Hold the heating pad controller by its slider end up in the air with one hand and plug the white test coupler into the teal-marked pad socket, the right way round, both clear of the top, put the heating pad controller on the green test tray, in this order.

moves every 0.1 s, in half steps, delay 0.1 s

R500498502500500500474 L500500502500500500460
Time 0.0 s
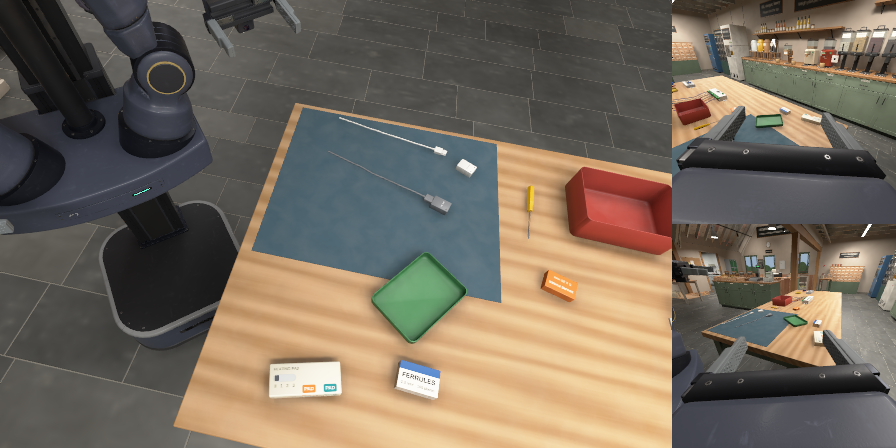C559 R397620302597507522523491403110e312554329 L475599396552507415415508448110e396546410

R508502499500500502500 L508506503502496502460
R521508495499502506500 L521514505503490507460
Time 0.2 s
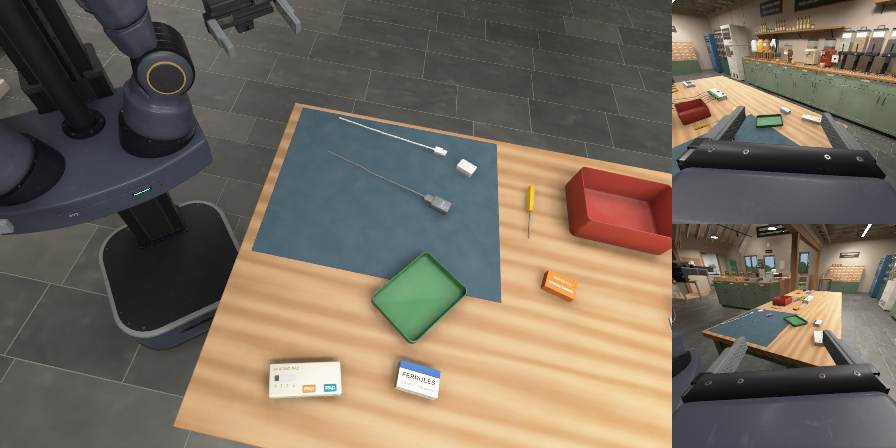C559 R398620302597507522523492403110e313554328 L476599396553508415415507448110e396546410

R544518489498502512500 L549530508505480517500
R568528482499504518500 L577550512508466526460
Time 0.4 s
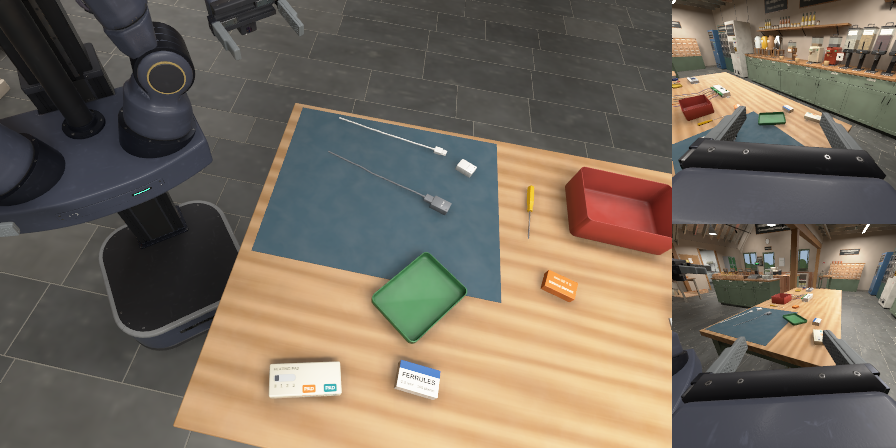C559 R400621301597510521522492403103e313554328 L478601396556510418417506445100e396546409

R589540475499506522500 L597564515511456530460
R599544473498506526500 L602570518511452534467e533492493
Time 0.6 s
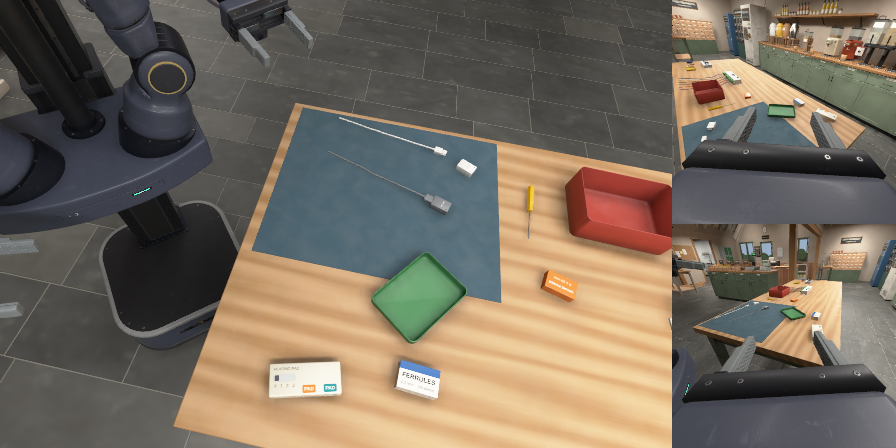C559 R408624299597516520522493403084e316555325 L487606397564519426425500434071e399545409

R604546472498506528500 L606572521513450536500e542492501
R606546470497508530500 L608574523514450537500e551490510
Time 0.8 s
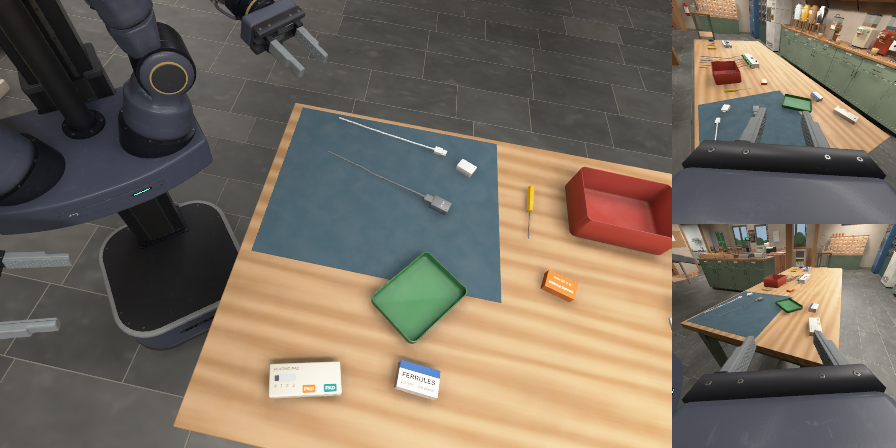C559 R421631295594528518520495402084e324558319 L501616399574533442441493420046e405544409

R604546470498508528500 L604572522515450535500e563490522
R606546470497508530500 L603574524514448537500e580492531
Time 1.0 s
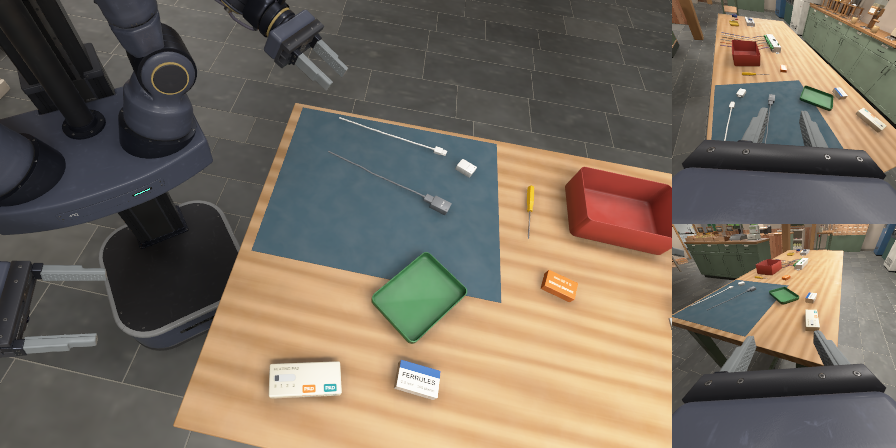C559 R429634293592535516519496402084e328558317 L509621400577542453451492413046e408543410

R606548470497508530500 L600574522514452537500
R604546470498508528500 L598570519514462537500
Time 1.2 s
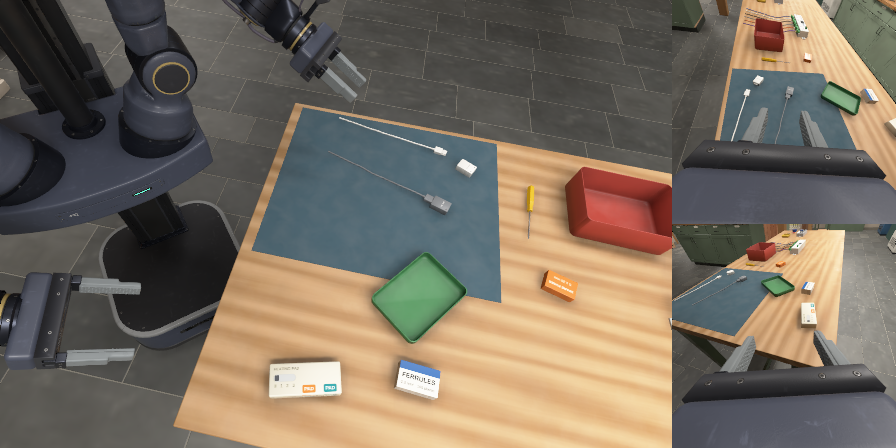C559 R443640289587547514516498401084e342562314 L522631403577557473473491404046e421542415

R585536475496506524500 L581556515511476530500
R553522484498506516500 L553534508507488519500
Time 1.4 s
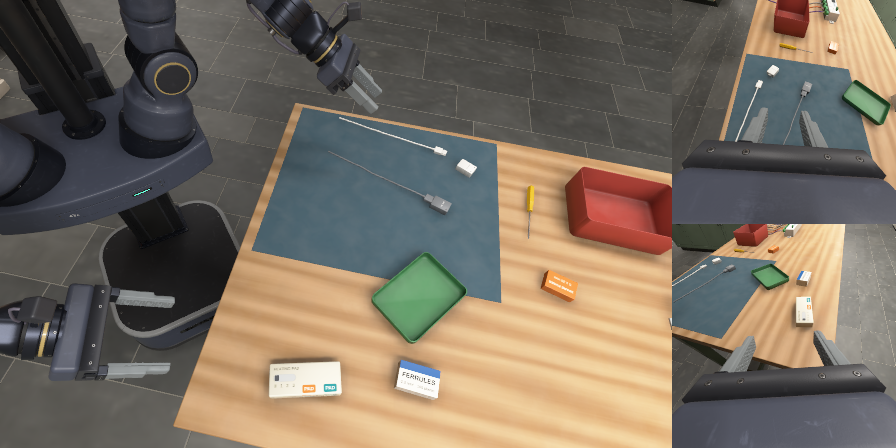C559 R453645286583554512515498401084e352565314 L532638404572567482483493402046e433543423

R528512490498504510500 L529516507504498511500e545514546
R520510491499502506500 L521510505505502509500e537514534
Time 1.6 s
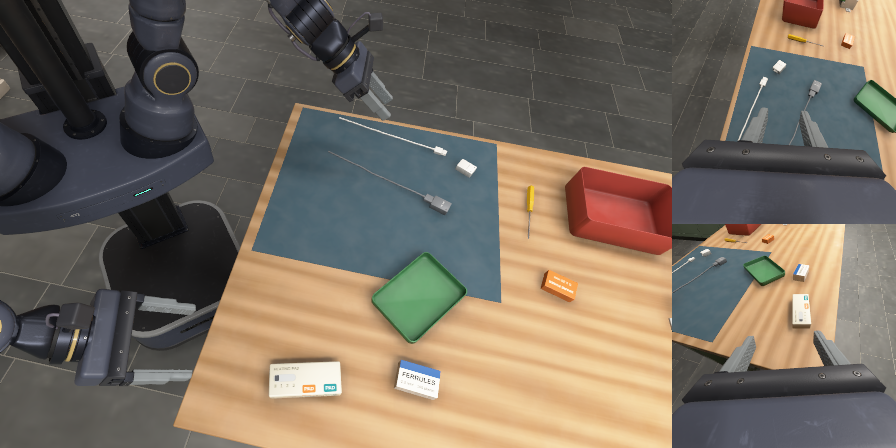C559 R456646285581557510513499401084e356565315 L535640405570570485485494401046e438545428

R523510494499502506500 L522516501504504511500e539514522
R523510494499502506500 L526518504504502511500
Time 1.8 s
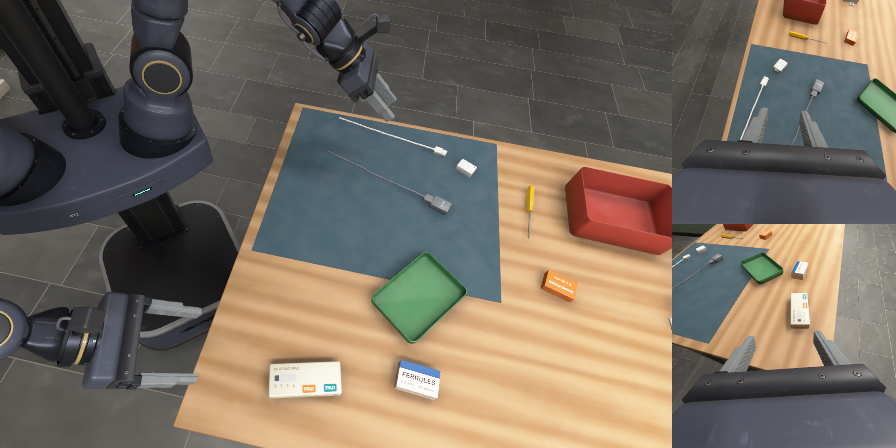C559 R458647284580559510513499401084e360567315 L537641405567573485483495402046e442546430

R523510494499502508500 L524514504505502509500
R524508492499502508500 L524514504505502509500
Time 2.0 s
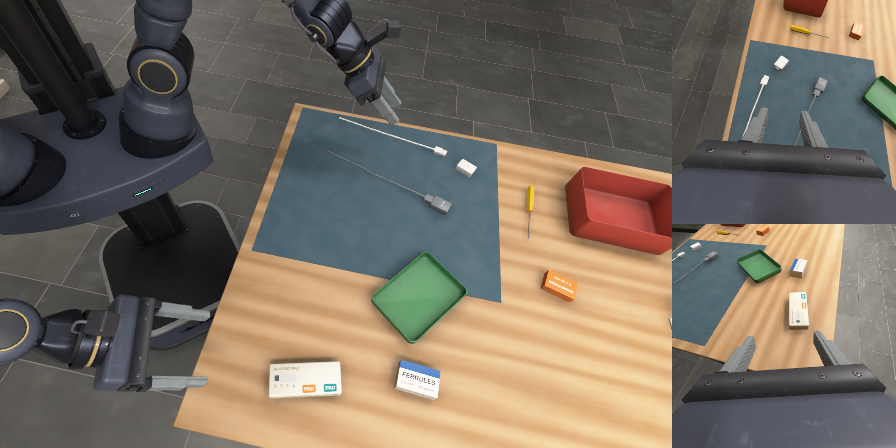C559 R461648283579561509512499401084e363568316 L540643405564575486483496402046e446547431

R538518490498502510500 L540524504506506515500
R562532481499504516500 L570544507508512526500
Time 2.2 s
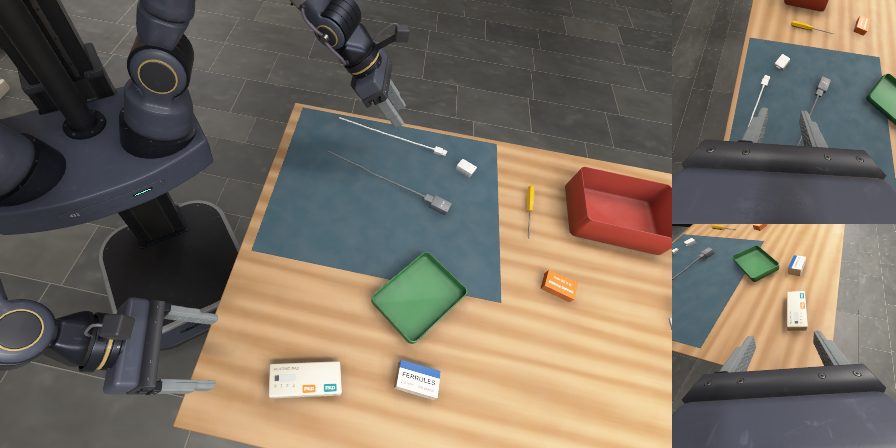C559 R463649282577563509512499401084e365568316 L542645405562577486482497402046e448548431

R579546476499506522500 L590562508511516534500e624574538
R578548478499506522500 L590568508511516534500e626594550
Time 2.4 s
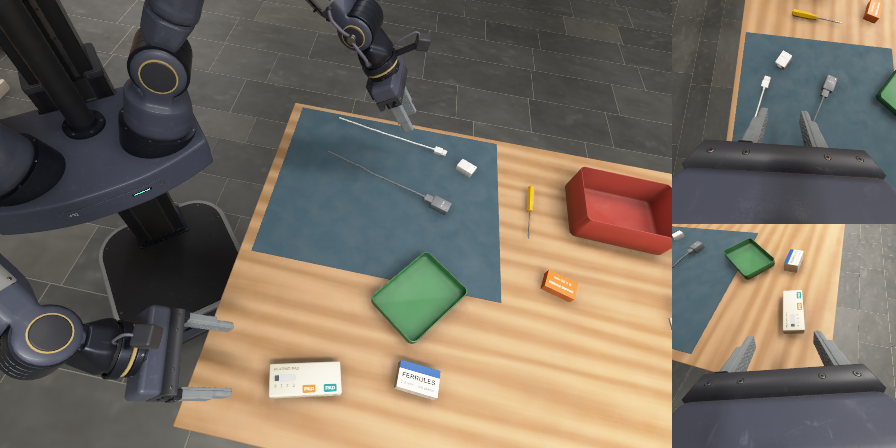C559 R473655279571570507510500401084e379576319 L553652405549586486476498403046e464556434

R564544482497506518500 L577558512510512528500e606598545
R555542482498504514500 L564552508510512524500e593596525
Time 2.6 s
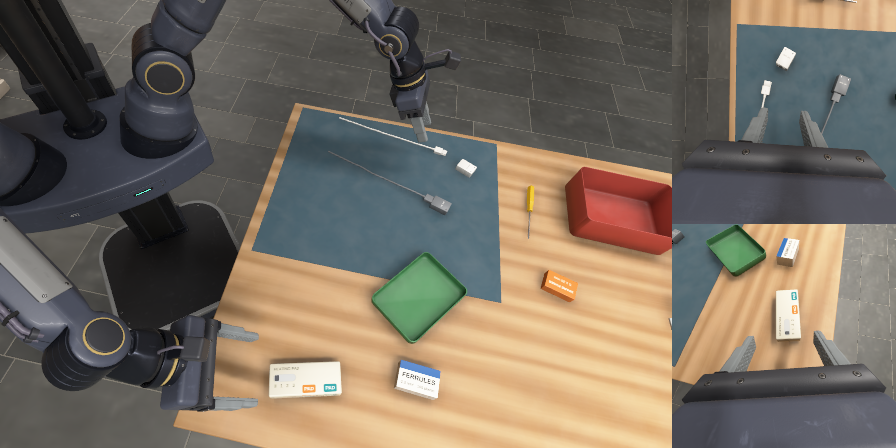C559 R480660277566575506508500400084e387583321 L562659406539591487472499404046e475567439

R543534486498504512500 L547544507507508517500
R528524490499502508500 L532532503504506511500
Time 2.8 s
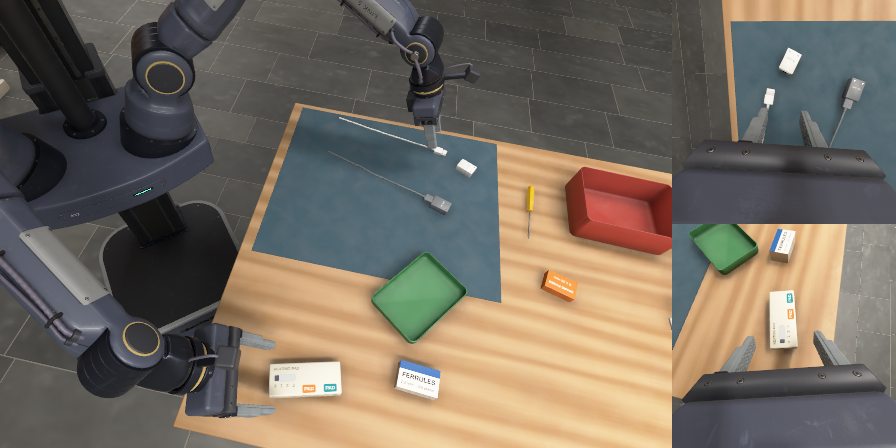C559 R485664275563578505507500400084e393591321 L567664407532594489468499405046e483575440

R513510496 L516516502503504505500
R503504496
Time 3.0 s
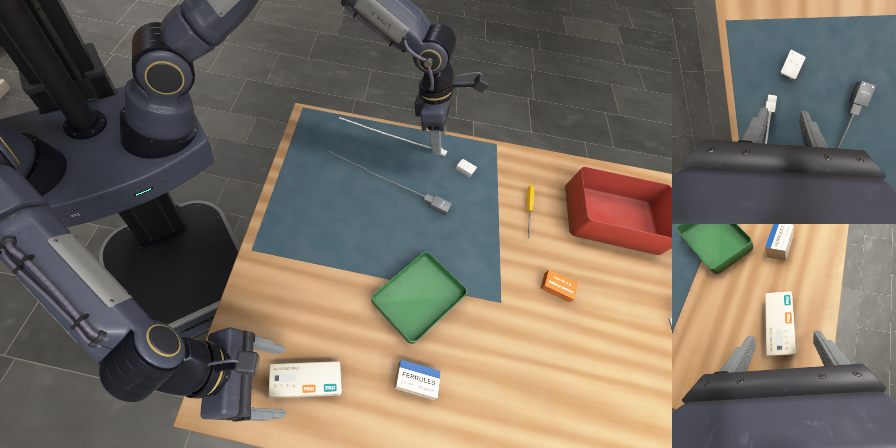C559 R487665275561579504507500400084e395594322 L570666407529595490467500406046e485578440

R498500502500500500500 L498498502
hold
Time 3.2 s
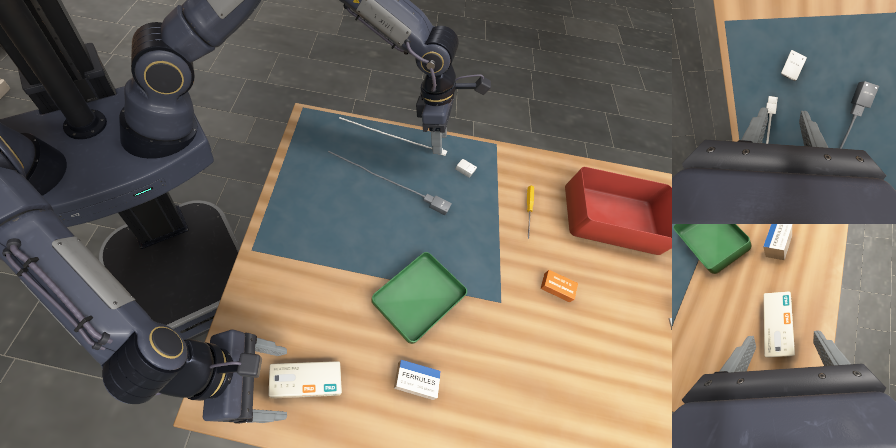C559 R487666275561579504507500400084e395594321 L570666407529595490467500406046e485579440

R498496502
hold
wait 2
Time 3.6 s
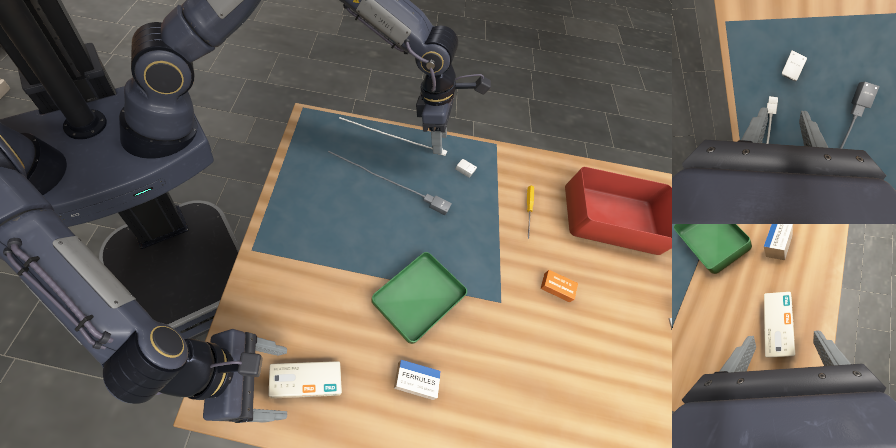C559 R487666275561579504507500400084e395594322 L570667407529595490467500406046e485579440

R496496501 L496494499
R494496501
hold
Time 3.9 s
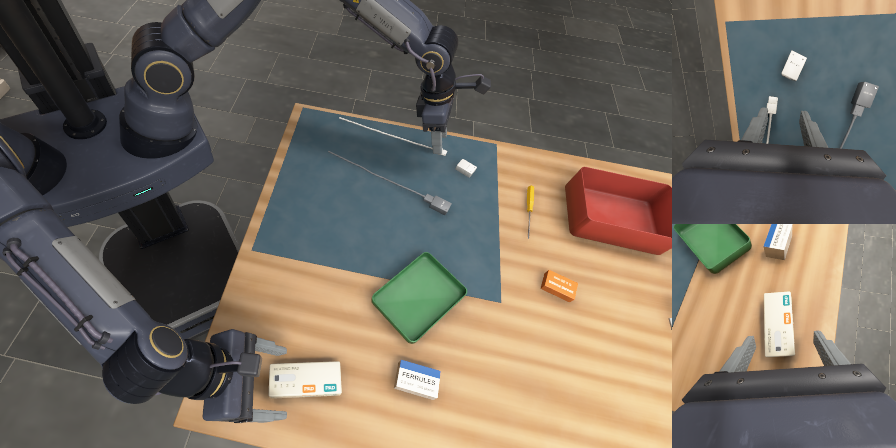C559 R487665275561579504507500400084e395594322 L570666407529595490467500406046e485578440

L496498501
hold
R498500502500500500490 L497500504500500500490
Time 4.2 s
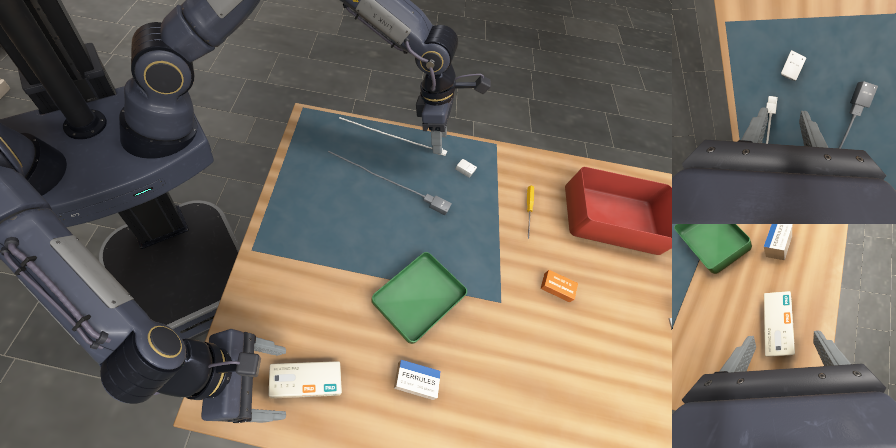C559 R487665275561579504507500400084e395594322 L570666407529595490467500406046e485578440

R501508506 L499508508
R505518509500502500482 L501520516500502500484
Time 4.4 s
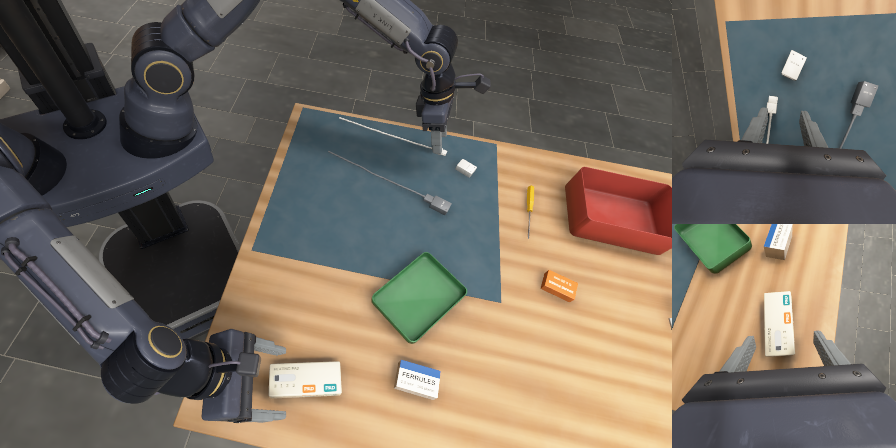C559 R487666275561579504507500400077e395594322 L570667408529595490467500406046e485579440

R508530513 L504532525500506500500
R510538514 L506540529500506500500
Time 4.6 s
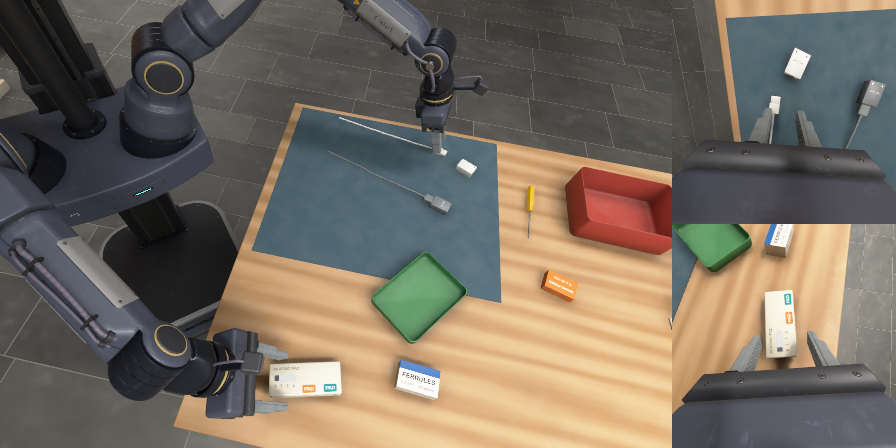C559 R488668276561579504506500400066e395595322 L570669409529595490466500406030e486579440

R508538511 L505536521500504500500
R505528505 L503524509
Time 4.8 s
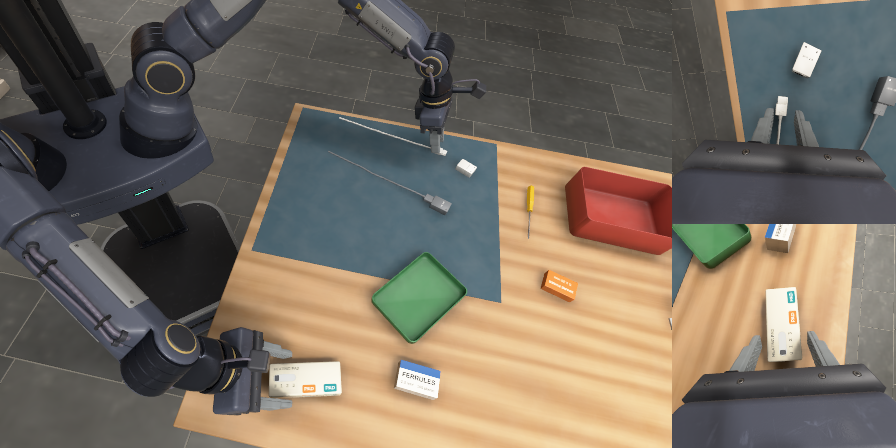C559 R490673278561579504506500400066e397598322 L571674413528595489464500407030e488583443

R500518500 L500514502
R498510500 L498508500
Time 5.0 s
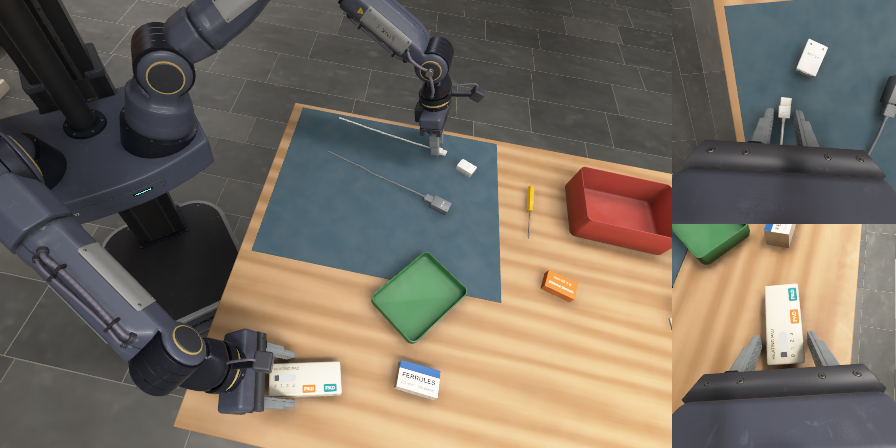C559 R490675278561579504506500400066e398599322 L572676413528595489463500407030e488584443

hold
hold
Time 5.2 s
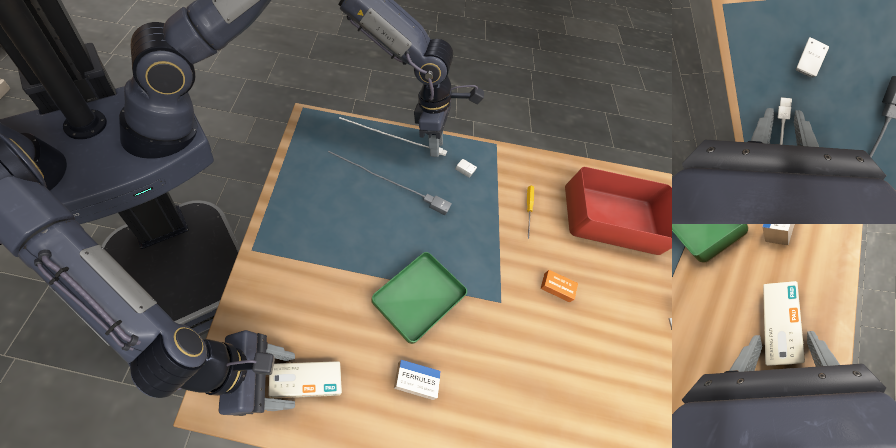C559 R490676277561579504506500400066e398600322 L572677413528595489463500407030e489585443

R498498502
R498498502500500500460 L498498502500500500470
R498500502500500500460
R498500502500500500460 L498500500
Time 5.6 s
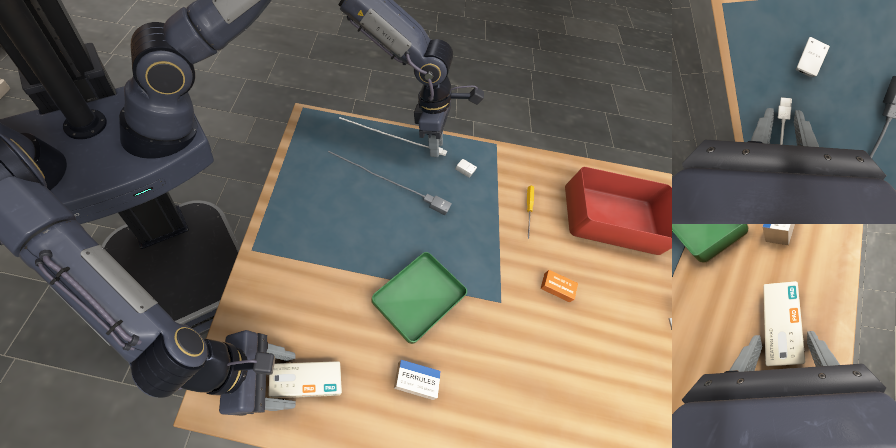C559 R490676278561579504506500400066e398600322 L572677413528595489463500407030e489585443

hold
R498498502500500500460
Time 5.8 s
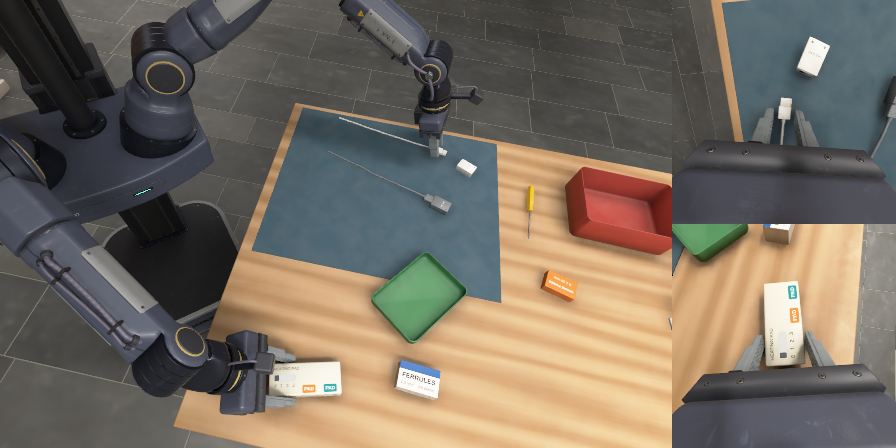C559 R490677278561579504506500400052e398601322 L572677412528595489463500407018e489585442

R498498502500500500490
R498498502500500500490
